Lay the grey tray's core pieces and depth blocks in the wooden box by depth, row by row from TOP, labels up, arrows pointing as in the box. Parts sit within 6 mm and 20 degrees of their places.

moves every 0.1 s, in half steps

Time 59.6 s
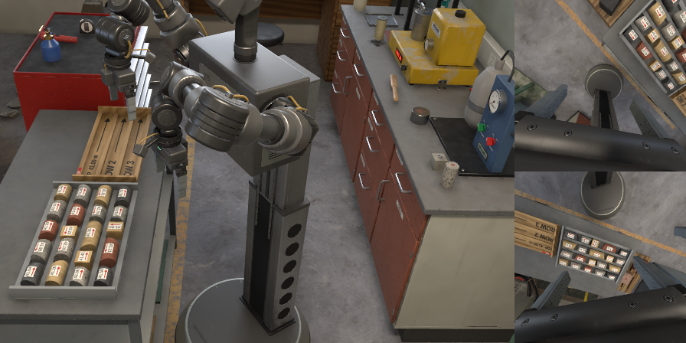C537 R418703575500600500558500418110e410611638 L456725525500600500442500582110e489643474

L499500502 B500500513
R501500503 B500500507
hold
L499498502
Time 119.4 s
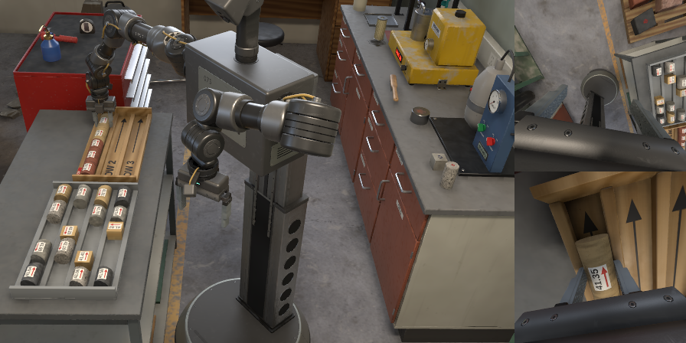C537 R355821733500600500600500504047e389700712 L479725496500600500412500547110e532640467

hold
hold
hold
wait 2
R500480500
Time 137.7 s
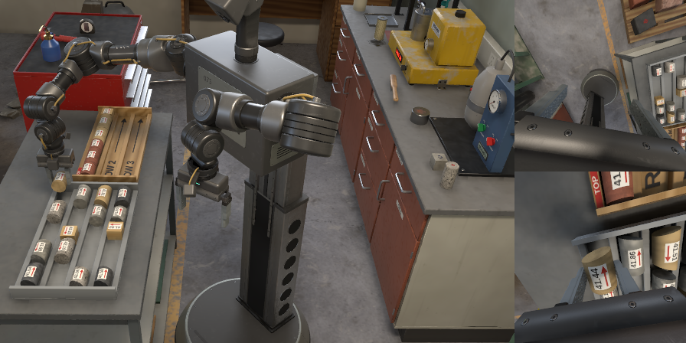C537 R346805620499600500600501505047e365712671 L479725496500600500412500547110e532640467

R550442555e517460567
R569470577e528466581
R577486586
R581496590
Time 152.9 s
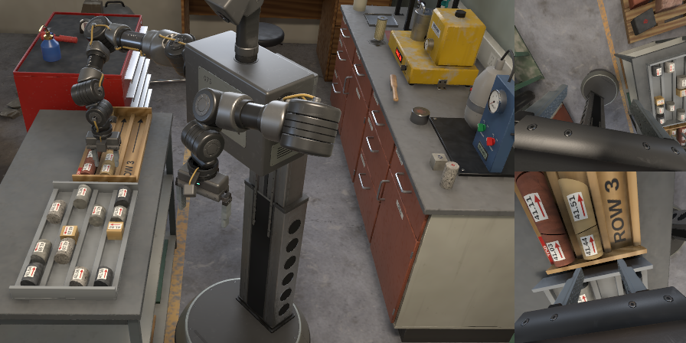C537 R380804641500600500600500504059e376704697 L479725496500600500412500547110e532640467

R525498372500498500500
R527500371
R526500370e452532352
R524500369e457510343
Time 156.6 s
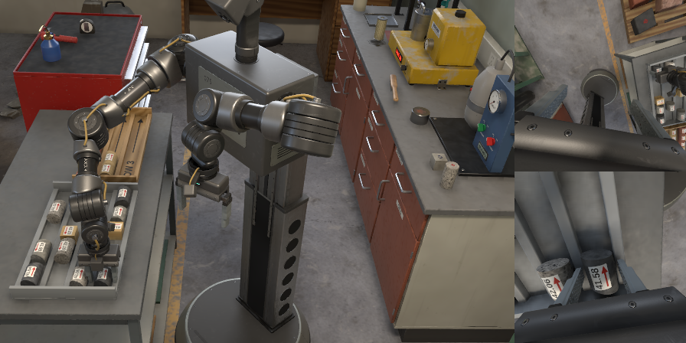C537 R402821526500600500600500504059e391722577 L479725496500600500412500547110e532640467

hold
hold
hold
hold
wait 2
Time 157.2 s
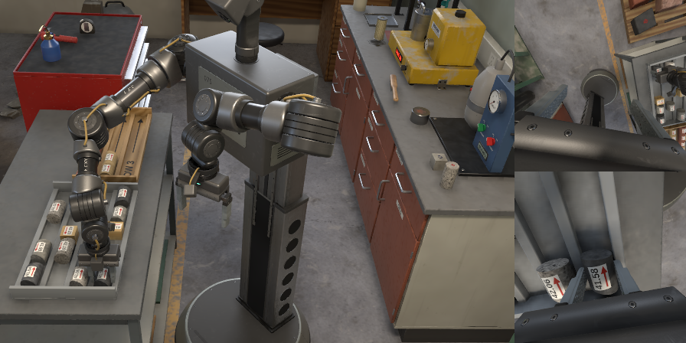C537 R402821526500600500600500504047e391722577 L479725496500600500412500547110e532640467

R500474500
R500446500
R500414500e472440505
R499402510
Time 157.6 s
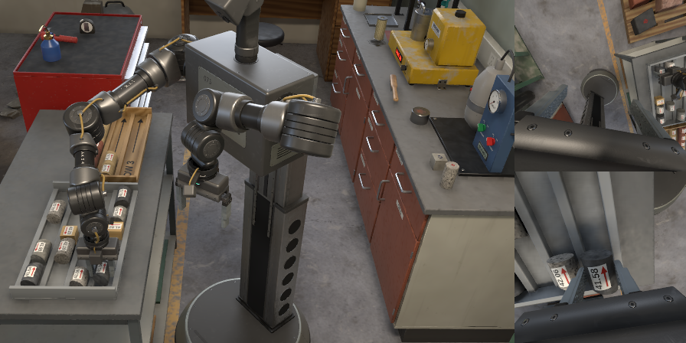C537 R402812526499600500600501504047e388716578 L479725496500600500412500547110e532640467

R492414543
R486440585e433446564
R480468619e424458590
R477484635e428478604
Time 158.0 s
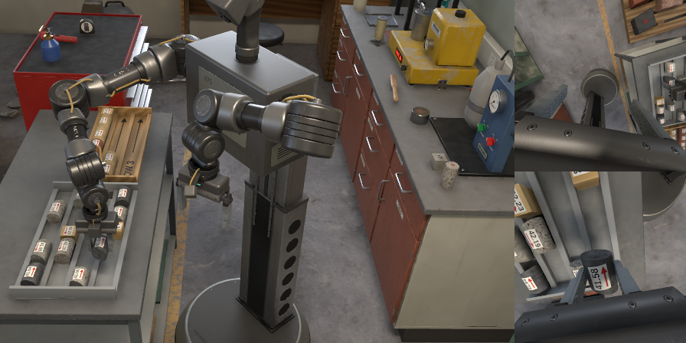C537 R400799540499600499600501505047e375705589 L480725495500600500412500547110e532640467

R478498638e437492609
R477500635501500498500
R479500634
R480498635
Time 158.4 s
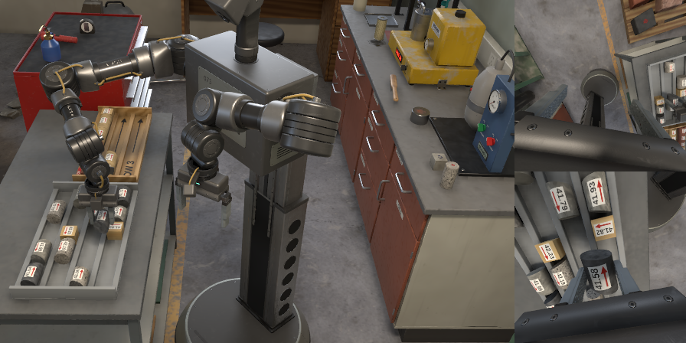C537 R395799567499600499600501505047e364704612 L479725496500600500412500547110e532640467

R479500637
R478500638
R478500638e485492642
R479498634e496486641
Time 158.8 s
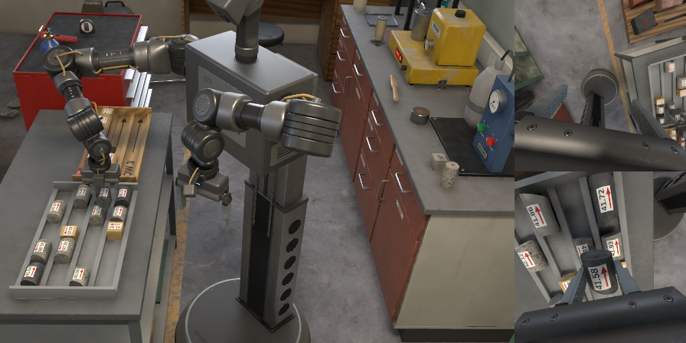C537 R390799595500600499600500505047e359704640 L479725496500600500412500547110e532640467

R479498634
R480498632
R479498634
R479500637
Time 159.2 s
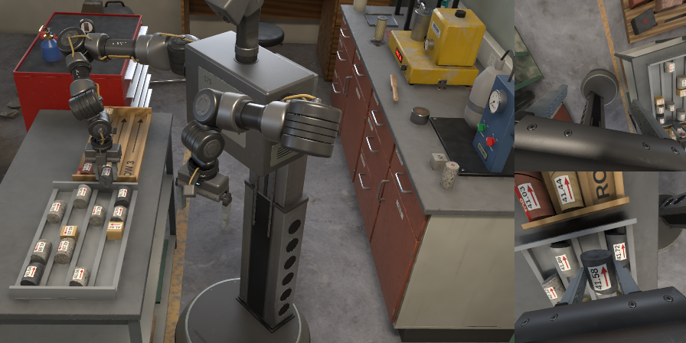C537 R386799622500600500600500505047e363702671 L479725496500600500412500547110e532640467

R479500634
R479498634
R478498631
R477498633
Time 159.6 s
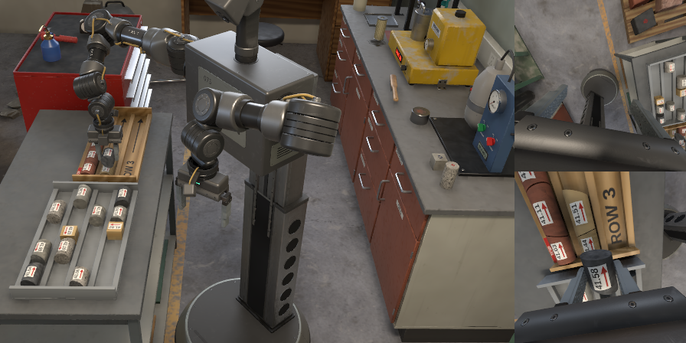C537 R381799650500600500600500505047e379698702 L479725496500600500412500547110e532640467

R478498631
R479502634
R479510627
R481518615e565488547 Le500498500
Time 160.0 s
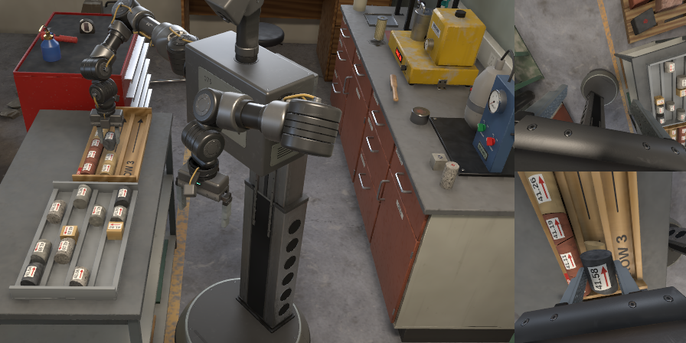C537 R376800676500600500600500504047e398693720 L479725496500600500412500547110e532640467

R487528583
R491532548
R496522520
hold
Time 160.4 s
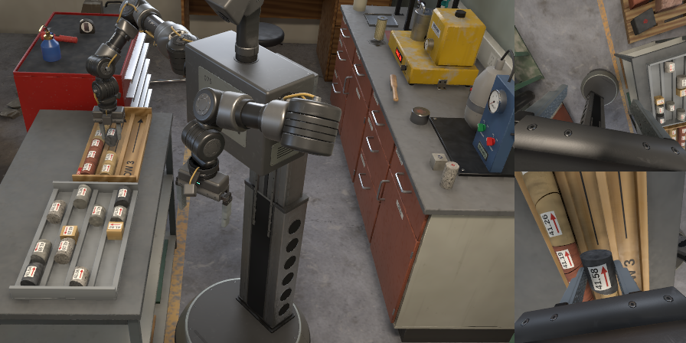C537 R374806688500600500600500505047e402693723 L479725496500600500412500547110e532640467

hold
hold
hold
R501512498498502499500
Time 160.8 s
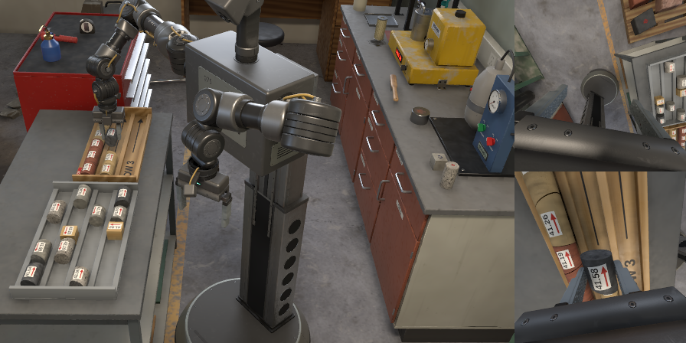C537 R374806688500600500600500505047e402693723 L479725496500600500412500547110e532640467

R503528497
R501542498
R498548499
R500548497
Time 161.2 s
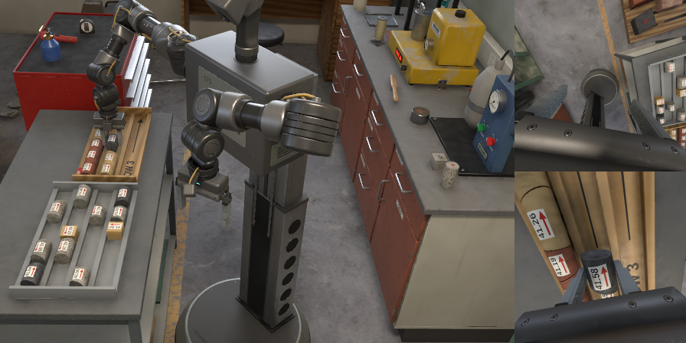C537 R374814688500600499600500504047e397695719 L479725496500600500412500547110e532640467

R503544497
R503532497
R503520497
R501508498
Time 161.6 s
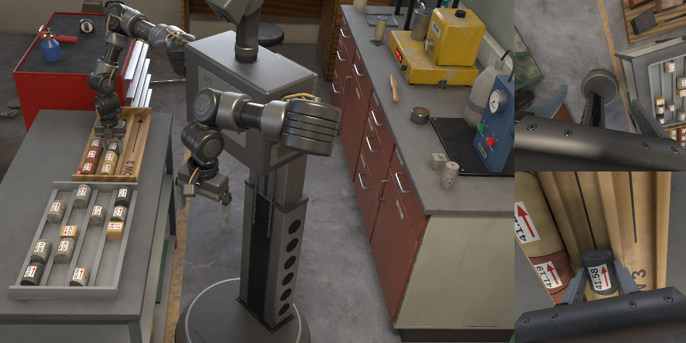C537 R375821687500600499600500504047e391697714 L479725496500600500412500547110e532640467

hold
hold
hold
R500498500500500500500
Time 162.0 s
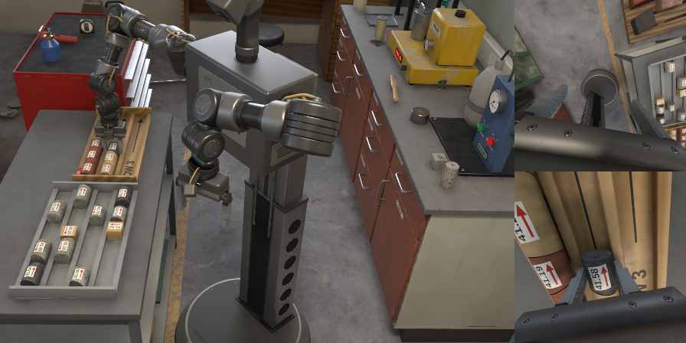C537 R375821687500600500600500504047e391697714 L479725496500600500412500547110e532640467

hold
hold
hold
R500500500500500500512
hold
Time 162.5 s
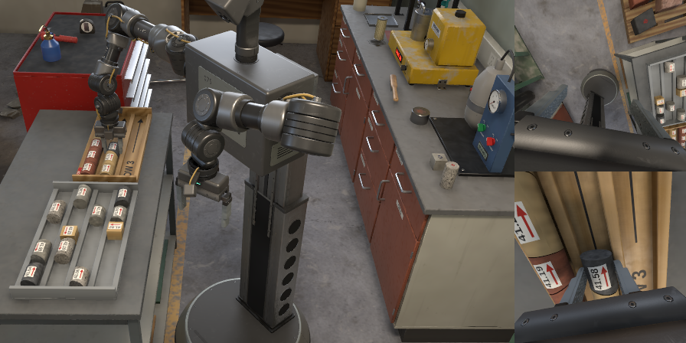C537 R375821687500600500600500504051e391697714 L479725496500600500412500547110e532640467

hold
R500500500
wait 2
R501486498501500498500
R501468498
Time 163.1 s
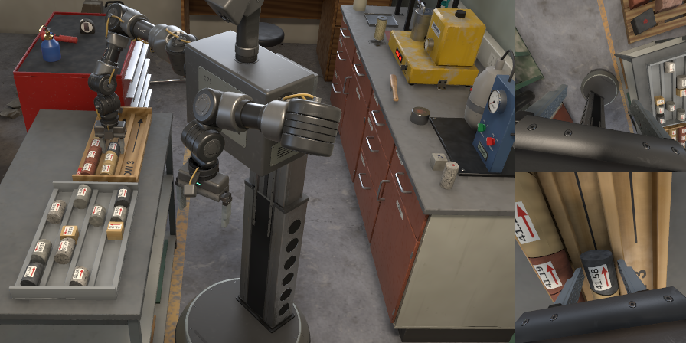C537 R375821687500600500600500504059e391697714 L479725496500600500412500547110e532640467

R501450498
R502442501
R502446501
R500458500
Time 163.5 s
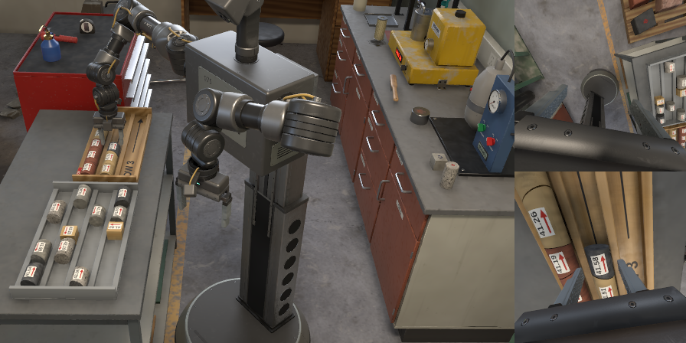C537 R375810687500600500600500504059e398693720 L479725496500600500412500547110e532640467

R498478499
hold
R500500500
hold
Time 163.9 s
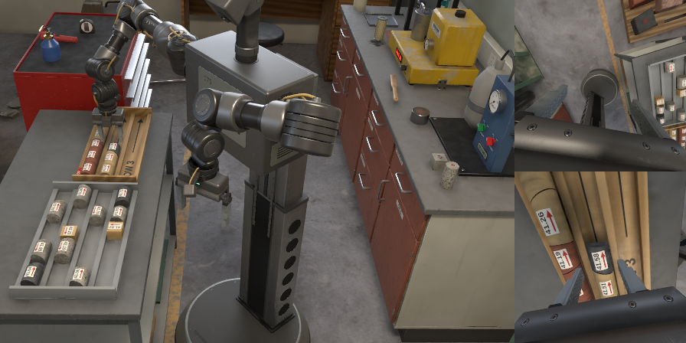C537 R375807687500600500600500504059e400693721 L479725496500600500412500547110e532640467

hold
B500500505
B500500519
R498500499 L501500498 B500500537
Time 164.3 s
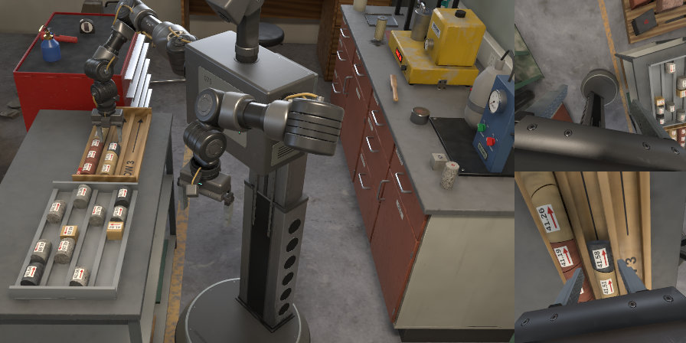C537 R373807685500600500600500506059e398693719 L482725495500600500411500545110e535640467

R498498496 B500500550
B500500550
B500500541
B500500524
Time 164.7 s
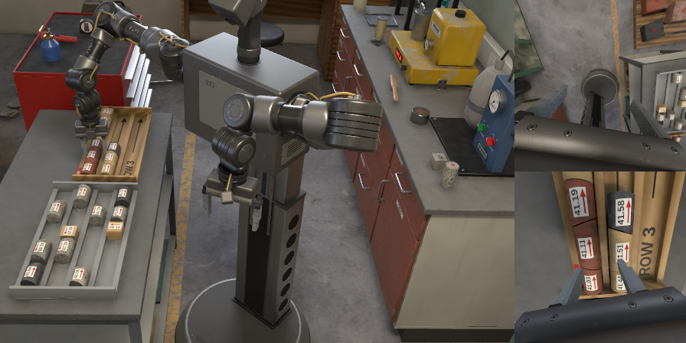C537 R363807664500600500598500520059e383693702 L498725492500600500405500532110e555640472

hold
R499502506
hold
hold
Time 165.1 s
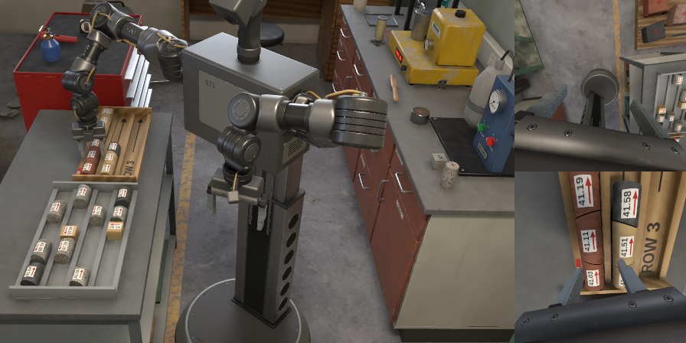C537 R362807663501600500598499521059e382693701 L499725493500600500405500531110e556640473

hold
hold
R500500500 L500500500
hold
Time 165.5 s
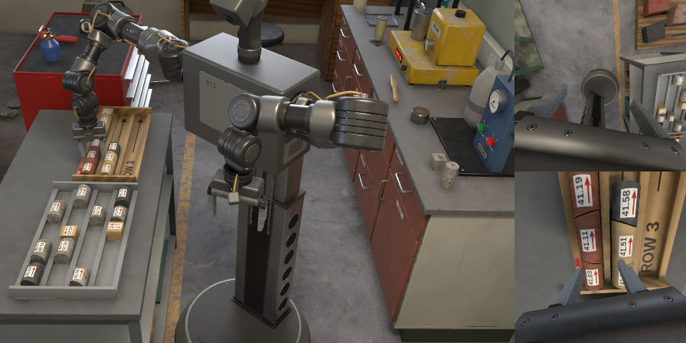C537 R363807663500600500598500521059e382693701 L499725492500600500405500531110e556640473

hold
hold
R499490477
R496484449500502500500
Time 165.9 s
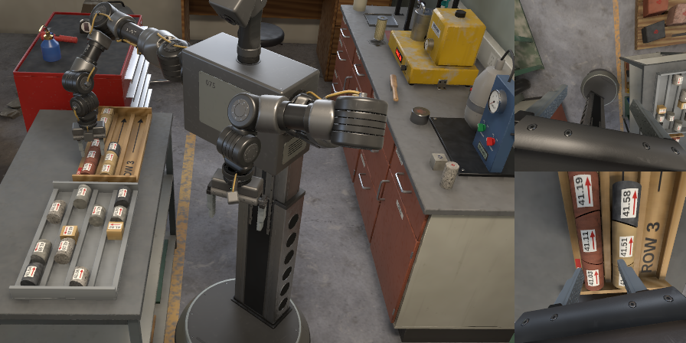C537 R363807662500600500598500521059e381693700 L499725492500600500405500531110e556640473

R492484413
R488492385500504500500
R487496365500504500500
R486498358500506500500
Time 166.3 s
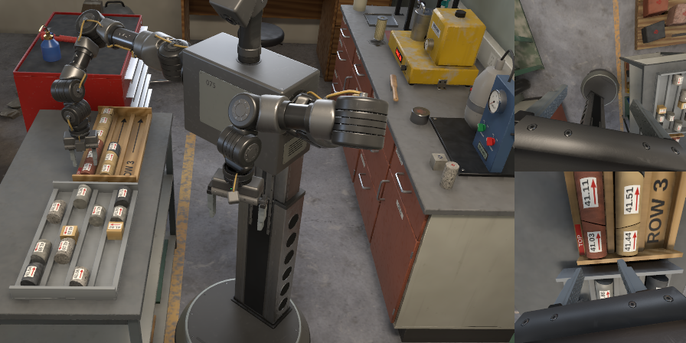C537 R361804644500600500598500519059e370696687 L499725492500600500405500531110e556640473

R487498360
R487498360500504500500e440520373
R487500360501506502500e448516366
R485500361501506502500e459514367
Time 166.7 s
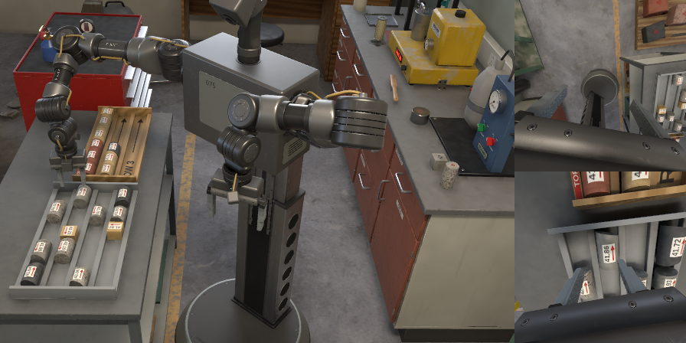C537 R358804611500600500599500515059e358701662 L499725492500600500405500531110e556640473

R487500357500504500500e470512364
R487498360500504500500e481508368
R487498360500504500500e491508367
R488500361500506500500e501508367
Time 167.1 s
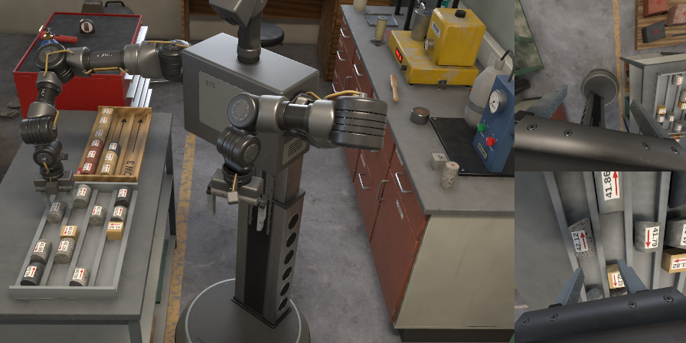C537 R355804586500600500599500512059e353703634 L499725492500600500405500531110e556640473

R488500361498506501500
R487498357498504501500
R486498358498504501500
R485500361500504500500
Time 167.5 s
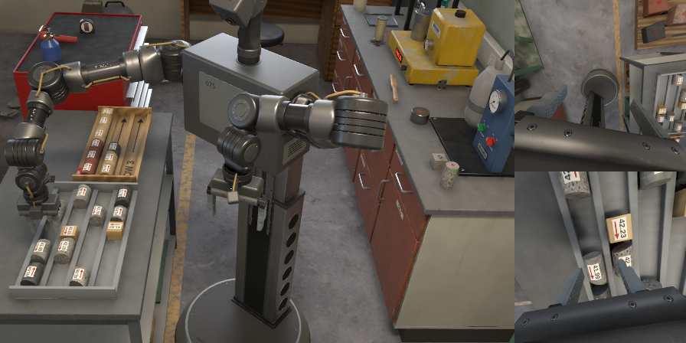C537 R352804554501600500600499508059e357705606 L499725492500600500405500531110e556640473

R487504365501504502500
R489510374500504503500
R493518404498504501500
R493522438
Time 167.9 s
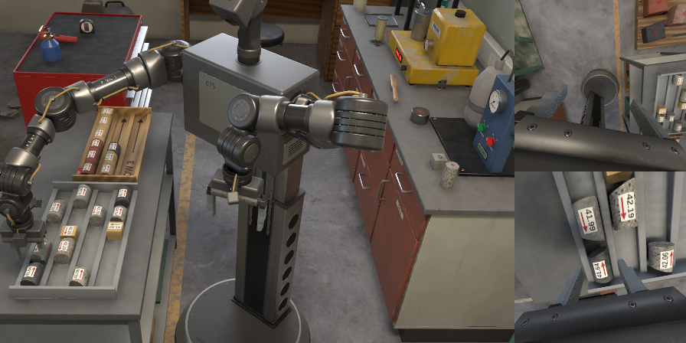C537 R350806528501600500600499505059e371710579 L499725492500600500405500531110e556640473

R493516472
R496506493
hold
hold
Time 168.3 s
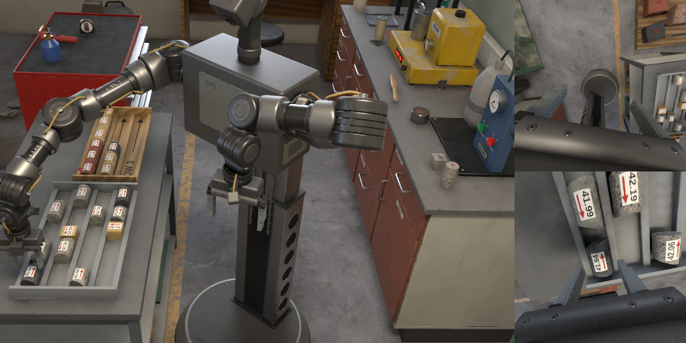C537 R350808525501600500600499505059e376712574 L499725492500600500405500531110e556640473

hold
R498516501
R498534501500502503500
R498550501
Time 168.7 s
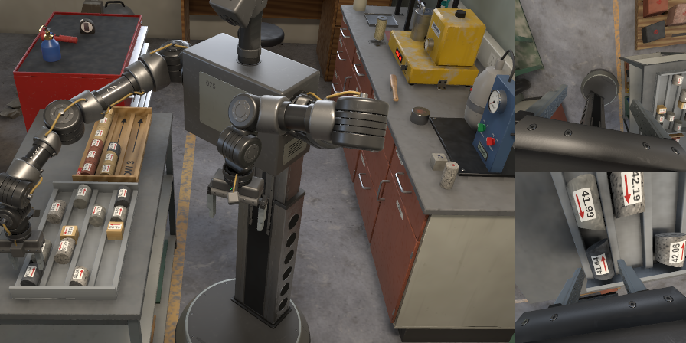C537 R349811525500600500600500504059e377715573 L499725492500600500405500531110e556640473

R499554498
R500548500
R500532500
R500516500
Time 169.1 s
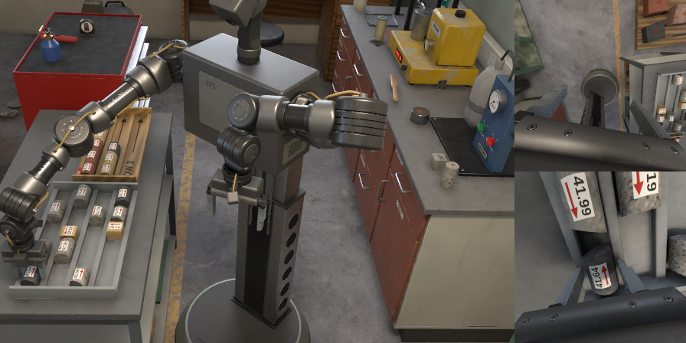C537 R349821525499600500600501504059e384723569 L499725492500600500405500531110e556640473

hold
hold
R497498500500500500470
hold
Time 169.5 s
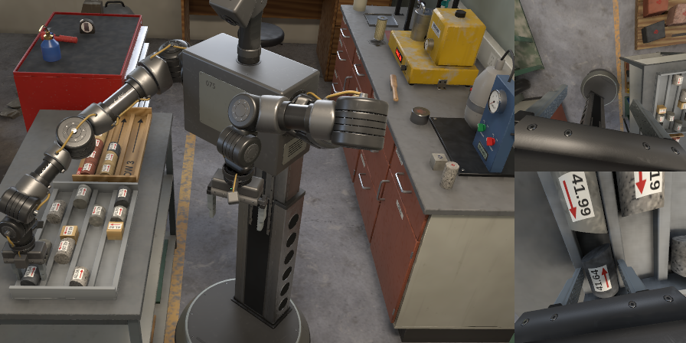C537 R349821525499600500600501504059e385723568 L499725492500600500405500531110e556640473

hold
R503500500
hold
hold
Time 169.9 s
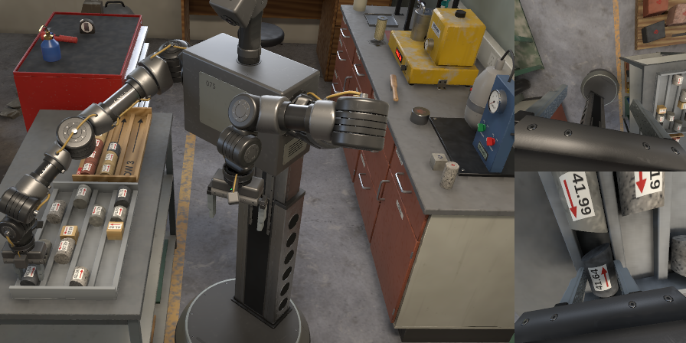C537 R349821525499600500600501504047e385723568 L499725492500600500405500531110e556640473

hold
hold
R500476500
R500446500500500497500
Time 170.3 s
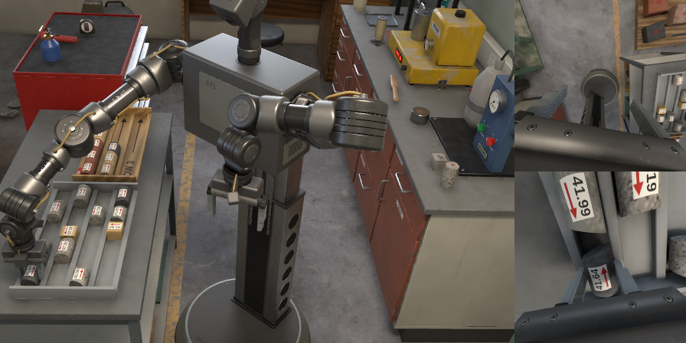C537 R349819525499600500600501504047e383722569 L499725492500600500405500531110e556640473

R497412500e443426532
R503402510
R507414546
R513438588
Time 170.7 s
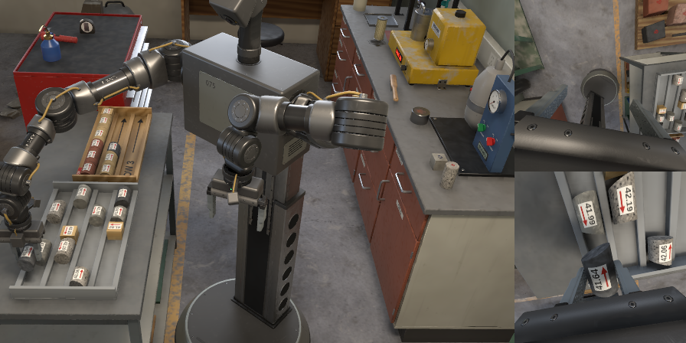C537 R350802530500600500600500504047e370708579 L499725492500600500405500531110e556640473

R516466622
R518484634
R519494638
R519496638
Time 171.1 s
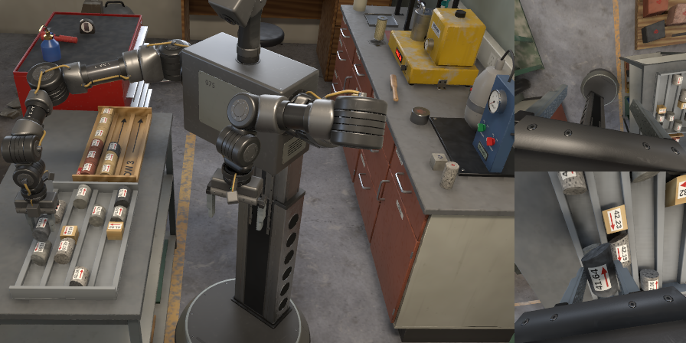C537 R353799553500600500600500504047e357705608 L499725492500600500405500531110e556640473

R522498638
R522500638e487490628
R520500640
R520498640
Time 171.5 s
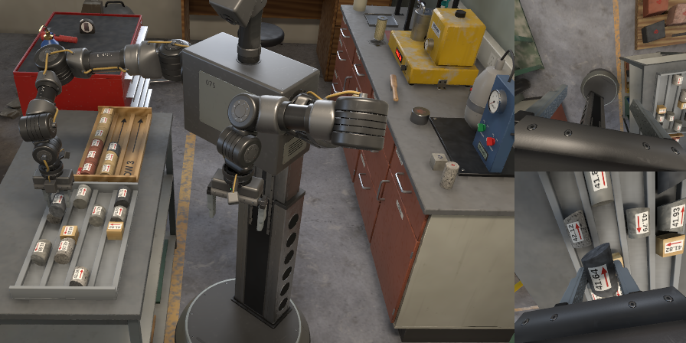C537 R357799585500600500600500504047e353703636 L499725492500600500405500531110e556640473

R520500640
R520498637
R520498637
R520498637
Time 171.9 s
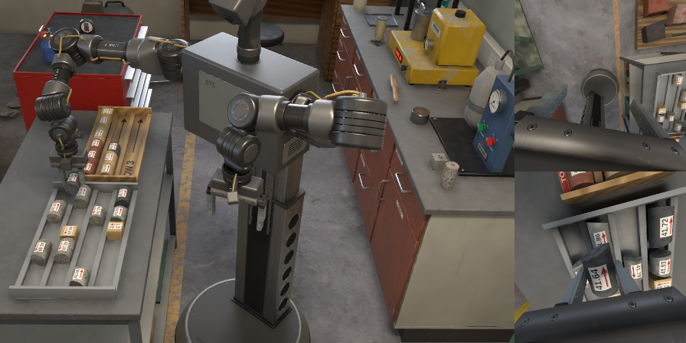C537 R361799613500600500600500504047e358701663 L499725492500600500405500531110e556640473

R519498635
R519498635
R519498635
R520498637
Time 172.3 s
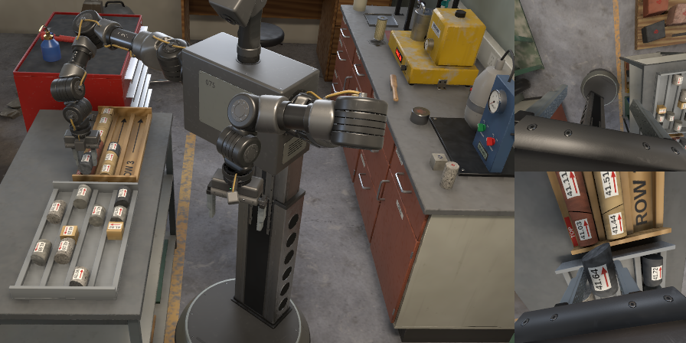C537 R365799641500600500600500504047e370695687 L499725492500600500405500531110e556640473

R520498637e581464600
R519498635e587464589
R521498634e589466579
R519496635
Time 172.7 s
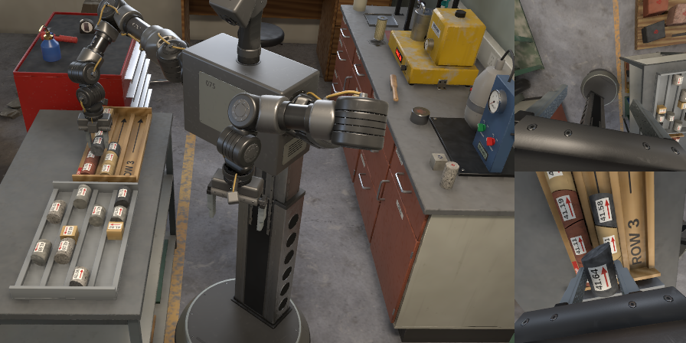C537 R369799668501600500600499504047e388688706 L499725492500600500405500531110e556640473

R519498635
R519500635
R518508631e564480536
R516518619e547494526
